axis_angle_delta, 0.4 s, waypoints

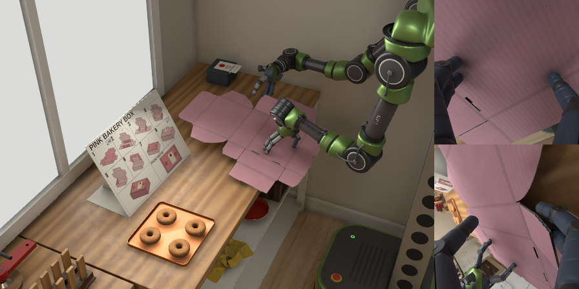R 667 -158 95, 24 69 -68, -17 -66 -73, 77, tips 0 -47 145, 12 46 147, -12 48 147. L 481 46 20, 27 -6 -96, -65 -75 -14, 114, tips 0 65 146, 12 -65 146, -12 -66 146. Base. Camera -68 1776 1414, 34 -71 -61, -90 -44 0

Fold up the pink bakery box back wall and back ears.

right position: 1.2 4.2 -2.4; rotation: 0.86 0.48 0.16 4.7; gripper: 7.5; thumb: 0.0 -0.1 0.0; index: 0.0 0.0 0.0; middle: 0.0 -0.3 0.0
left position: 0.0 0.1 -1.1; rotation: 0.97 -0.23 0.11 0.4; gripper: 11.5; thumb: 0.0 0.3 0.0; index: 0.0 0.0 0.0; middle: 0.0 0.4 0.1
base: 0.0 0.0 0.0
